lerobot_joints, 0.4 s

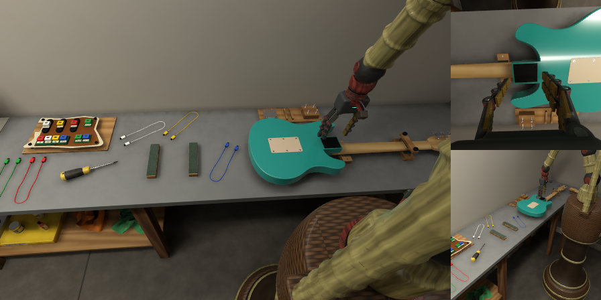R joints 14 25 30 101 0 25 -16, 531 -126 133, 0 0 -100, -2 100 0, 77. Torso joints 392. Base. Camera -89 362 832, 62 -7 -78, -7 -100 3
{"j1.pos": 14.3, "j2.pos": 24.9, "j3.pos": 29.8, "j4.pos": 100.6, "j5.pos": 0.4, "j6.pos": 24.5, "j7.pos": -15.6, "grip.pos": 59, "t1.pos": 391.6, "forward.pos": 0.0, "left.pos": 0.0, "turn_left.pos": 0.0}

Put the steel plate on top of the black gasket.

{"j1.pos": 14.2, "j2.pos": 24.3, "j3.pos": 29.2, "j4.pos": 100.5, "j5.pos": 0.4, "j6.pos": 26.0, "j7.pos": -15.5, "grip.pos": 65, "t1.pos": 391.5, "forward.pos": 0.2, "left.pos": -0.2, "turn_left.pos": 0.0}
